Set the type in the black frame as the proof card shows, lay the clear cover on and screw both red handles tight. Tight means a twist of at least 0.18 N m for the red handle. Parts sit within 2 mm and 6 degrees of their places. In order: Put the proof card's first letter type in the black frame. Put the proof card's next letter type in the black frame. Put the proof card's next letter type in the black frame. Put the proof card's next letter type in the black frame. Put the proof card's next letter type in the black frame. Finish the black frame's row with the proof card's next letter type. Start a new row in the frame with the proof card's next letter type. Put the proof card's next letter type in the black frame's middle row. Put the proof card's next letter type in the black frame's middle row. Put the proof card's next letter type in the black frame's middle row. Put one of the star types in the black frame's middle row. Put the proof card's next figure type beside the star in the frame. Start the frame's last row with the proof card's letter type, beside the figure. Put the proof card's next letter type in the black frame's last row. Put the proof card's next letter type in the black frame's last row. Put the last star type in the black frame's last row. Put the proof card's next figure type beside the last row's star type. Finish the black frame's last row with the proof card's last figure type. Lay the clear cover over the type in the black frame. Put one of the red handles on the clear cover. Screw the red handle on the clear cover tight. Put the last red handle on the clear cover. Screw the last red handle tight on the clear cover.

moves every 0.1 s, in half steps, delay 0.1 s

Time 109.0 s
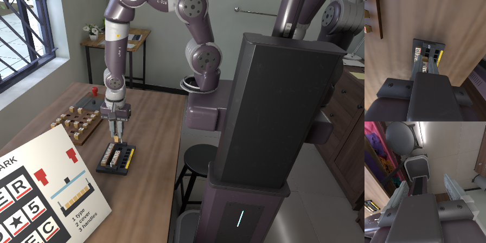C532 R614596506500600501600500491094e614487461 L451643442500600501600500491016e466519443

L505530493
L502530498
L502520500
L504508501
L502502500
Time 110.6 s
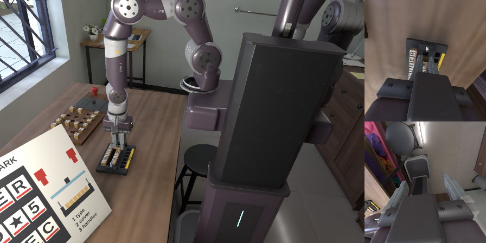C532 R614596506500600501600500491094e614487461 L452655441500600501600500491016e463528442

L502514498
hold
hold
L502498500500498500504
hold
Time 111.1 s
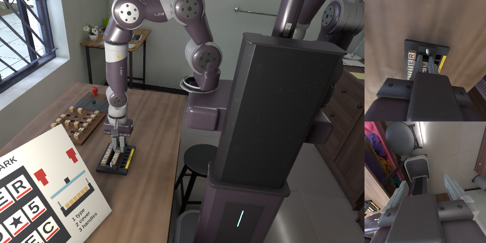C532 R614596506500600501600500491094e614487461 L452657441500600501600500492020e463532442

L502496500
L502484500
L502468500
L500456500
L500454502500500500506
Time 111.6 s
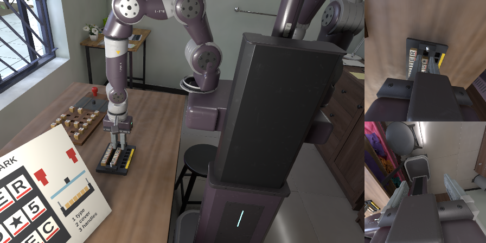C532 R614596506500600501600500491094e614487461 L452651441500600501600500492020e464526442

L492468511
L482486521502502500500
L464496538504502499500
L449498555508502500500
L436498569515504499500
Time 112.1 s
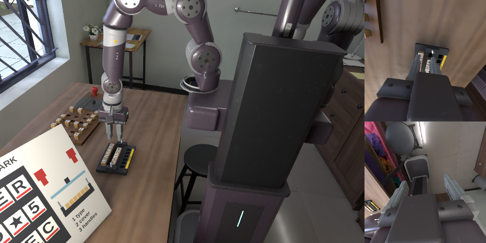C532 R614596506500600501600500491094e614487461 L446647447500600502600500491026e464523446

L428498578519506497500
L425496583521504498500
L425496583522504500500
L427496582522506500500
L430496578523506498500
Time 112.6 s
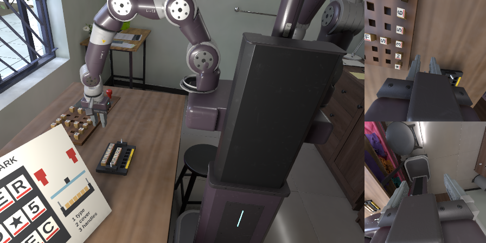C532 R614596506500600501600500491094e614487461 L424647470503598520599500486026e457531456

L438496568521504498500
L451498556516504499500
L466498540512502500500
L479498526510500502500
L490504512506500501500
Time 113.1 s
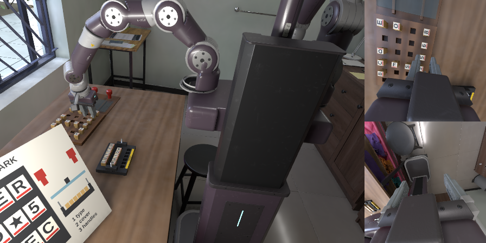C532 R614596506500600501600500491094e615487461 L412647483506595532599499483026e452539459

L495510503
L500508500
L502504500
L502502500
hold
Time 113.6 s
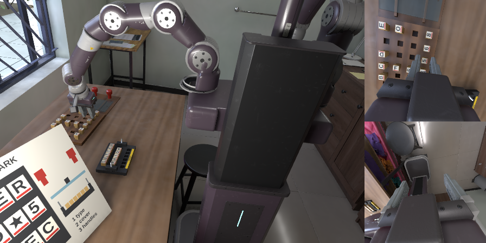C532 R614596506500600501600500491094e614487461 L411649484506594533599500483026e451542460

hold
hold
L502504498
L504512501502502500500
L504516501
L502518500
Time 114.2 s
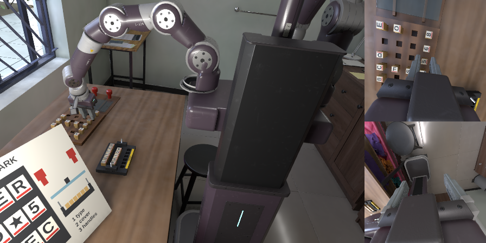C532 R614596506500600501600500491094e614487461 L411651484506594534598500482026e451543460

L502516500
L502508500
hold
L502500498
L502500500500500502488
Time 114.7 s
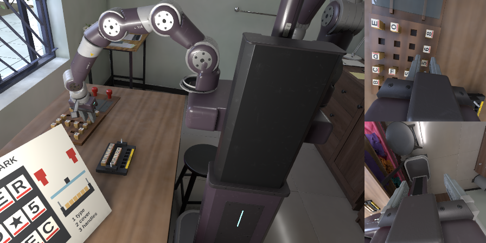C532 R614596506500600501600500491094e614487461 L412654484506594534598500482026e450546460

L502498500
hold
hold
L500490498500500500497
L500474498
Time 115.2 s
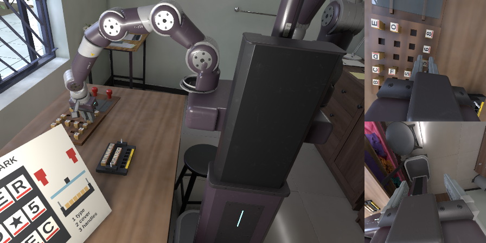C532 R614596506500600501600500491094e614487461 L411654484505594534598501482016e450545460

L502454500
L504438499
L510444492
L522464480
L539482465500498498500
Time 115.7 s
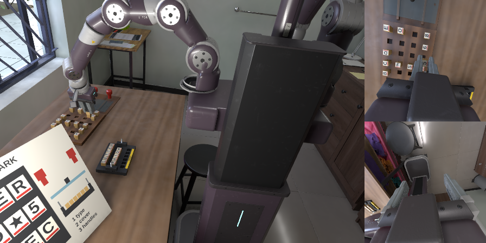C532 R614596506500600501600500491094e614487461 L413642483505594534598501482016e453536459

L555492447
L567496435500496500500
L575498429500496500500
L577498427498496498500
L577498427498494498500
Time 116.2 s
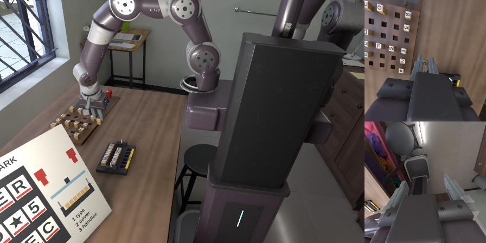C532 R614596506500600501600500491094e614487461 L429641467504594535599501486016e461528450

L577500427500494498500
L575500429500496498500
L567500437498496500500
L556500452498496500500
L539504467
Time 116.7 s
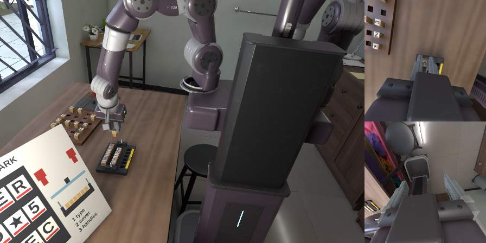C532 R614596506500600501600500491094e614487461 L448641449502594535600502491016e471523437

L522514480
L512528490498500498500
L505536497
L502532500
L500520500
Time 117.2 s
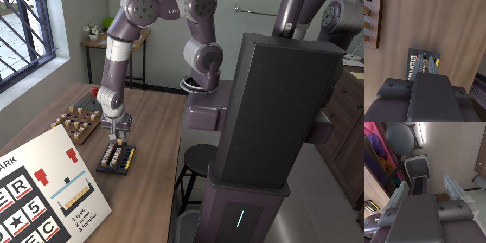C532 R614596506500600501600500491094e614487461 L453647446503594535600500491016e472527433

L502508500
L504502501
L502500500
hold
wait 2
L502500500502500500500
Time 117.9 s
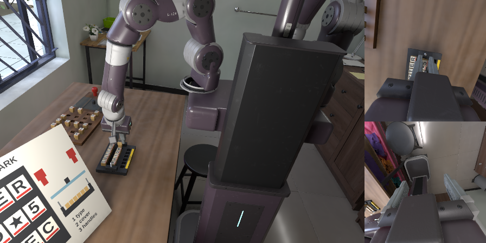C532 R614596506500600501600500491094e614487461 L452649445503594535600500491016e471530433

L502500498
L502502498502500500500
L502504498
L502508500
L502512500
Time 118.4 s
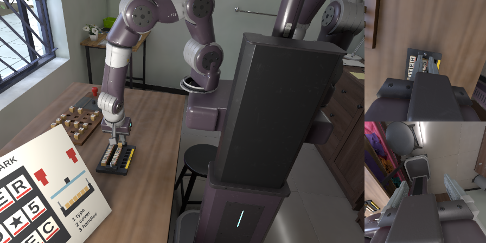C532 R614596506500600501600500491094e614487461 L453650445503593536600501491016e471531432

L500516500500500500500
L502516500
L502518500
L502512500
L502504500
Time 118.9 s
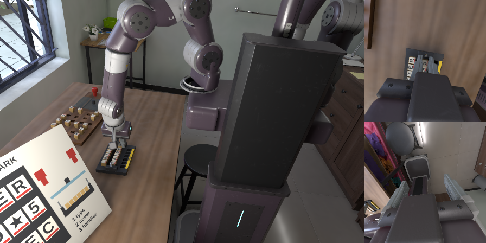C532 R614596506500600501600500491094e614487461 L452655445503593537600500491016e469535431

hold
hold
L502498500500500500504
hold
hold
hold
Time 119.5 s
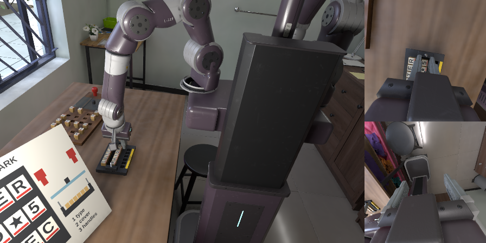C532 R614596506500600501600500491094e614487461 L452655445503593537600500491020e469536431

L502490500
L502476500
L502464500
L500458500
L491466506500500500506
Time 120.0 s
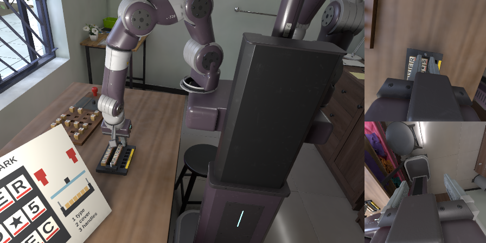C532 R614596506500600501600500491094e614487461 L453650445503593536600501491020e471530432

L475482514
L453496524498500500500
L430500534494502501500
L417500541491502504500
L408500544489502506500
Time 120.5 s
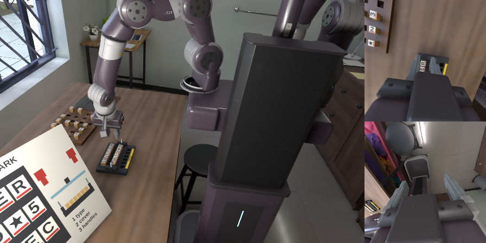C532 R614596506500600501600500491094e614487461 L442647450503594534600500491026e467529437

L404498545487502506500
L404498545484504507500
L404498545484504509500
L404500545484502509500
L404500545484502509500
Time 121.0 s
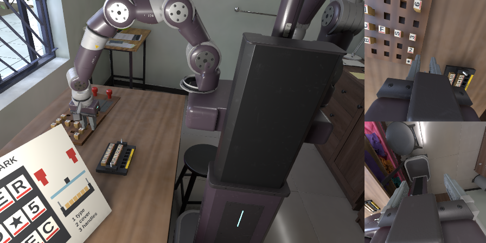C532 R614596506500600501600500491094e614487461 L416647461499598521599503487026e456534450

L402498544484504509500
L404498543486504508500
L411498542486502508500
L422500536488502508500
L440500527493502507500
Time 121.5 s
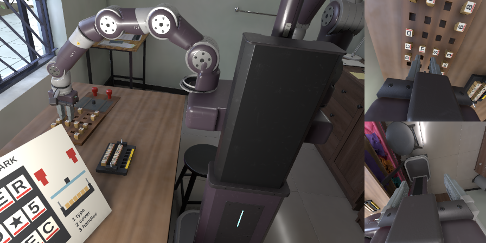C532 R614596506500600501600500491094e615487461 L390647473494600506598507484026e447547462

L462506517495502505500
L480512510
L491514502
L498510500
L502504498
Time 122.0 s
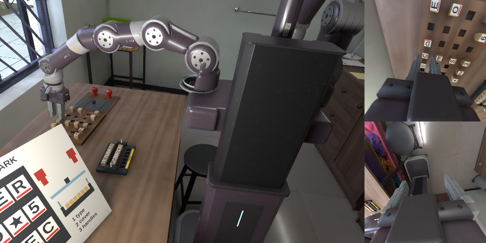C532 R614596506500600501600500491094e615487461 L380650477492600502598508482026e444558466

L502502498
hold
L502500500
hold
hold
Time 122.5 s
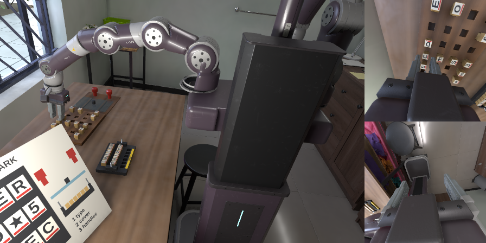C532 R614596506500600501600500491094e615487461 L380651477491600502598509482026e444559466

hold
L502502498
L503510496498498500500
L503516496
L500518498
L502514498
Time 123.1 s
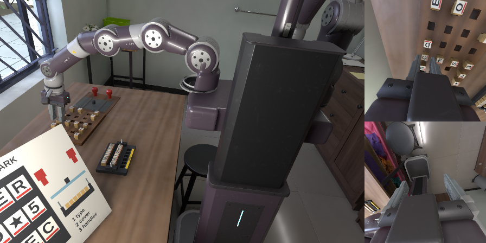C532 R614596506500600501600500491094e615487461 L380653477492600501598508483026e444561466

L502508498
hold
hold
L502498500500500500488
hold
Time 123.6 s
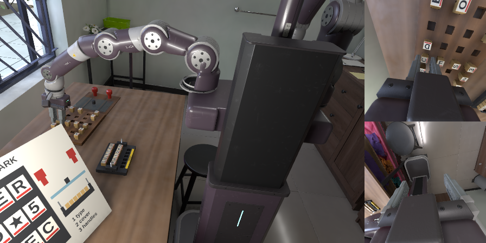C532 R614596506500600501600500491094e615487461 L380656477492600501598508483025e444564466

hold
hold
L502490500500500500497
L500474500
L500454498
L505438497
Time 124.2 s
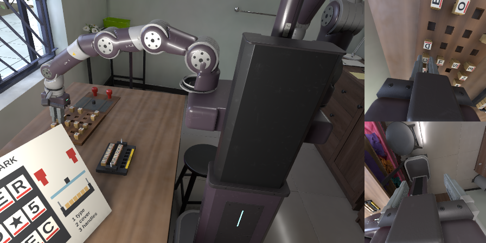C532 R614596506500600501600500491094e615487461 L380652477492600501598508483016e444559466

L511442496
L522462492
L538482483
L558492472500498498500
L580496464
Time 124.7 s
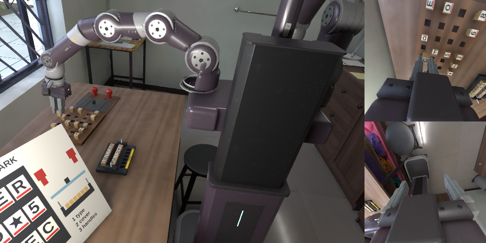C532 R614596506500600501600500491094e614487461 L386642474491600501598509483016e448544464

L594496457500498498500
L600498454499496496500
L602498454499496494500
L602498454499496494500
L603498452
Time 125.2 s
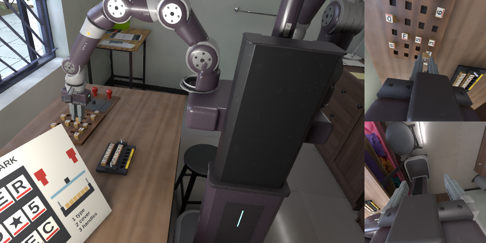C532 R614596506500600501600500491094e614487461 L409642464493600501599507486016e455531459

L605500453499498496500
L604500455499496494500
L602498454499496494500
L602498454497496495500
L598498456497496495500
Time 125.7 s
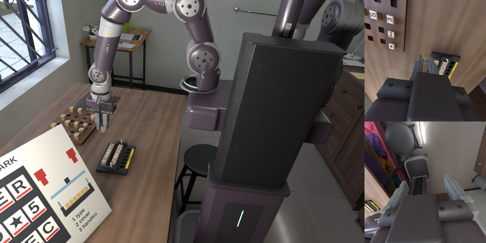C532 R614596506500600501600500491094e614487461 L437642452496600501599504489016e465521452

L589498460
L573500467499498496500
L555500476
L538504485501498496500
L522514490
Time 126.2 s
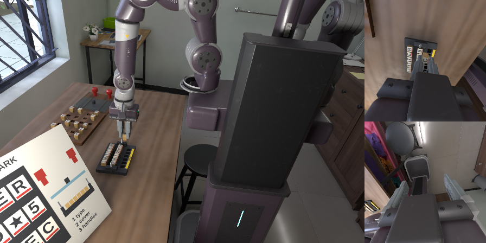C532 R614596506500600501600500491094e614487461 L458642443498600500600502491016e472517445

L509526496
L504536499
L502534500
L502520500
L502508500
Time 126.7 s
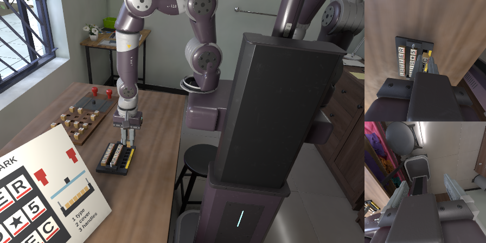C532 R614596506500600501600500491094e614487461 L461650442500600500600500492016e471525443

L502502498
hold
hold
hold
L502500502
L500502502
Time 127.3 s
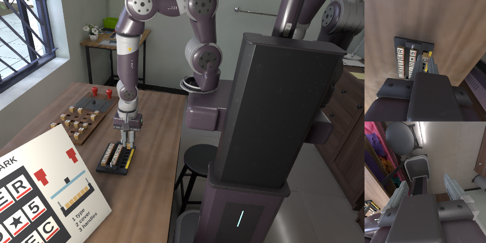C532 R614596506500600501600500491094e614487461 L461651441500600500600500492016e472526443

L500506500500500502500
L502508500
L502512500
L502516500
L500518500
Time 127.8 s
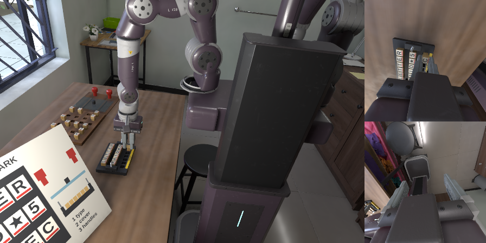C532 R614596506500600501600500491094e614487461 L460654442499600500600501492016e472528443

L502516500
L502512498
hold
L502500500
hold
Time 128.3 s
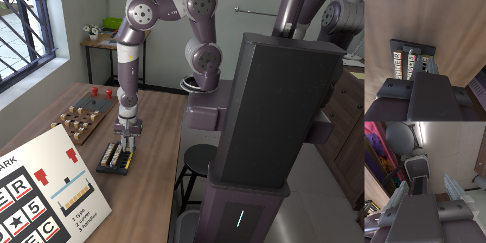C532 R614596506500600501600500491094e614487461 L460657442499600500600501492016e472532443

hold
L502500500500502500504
hold
L502498500500500500500
hold
L500490500
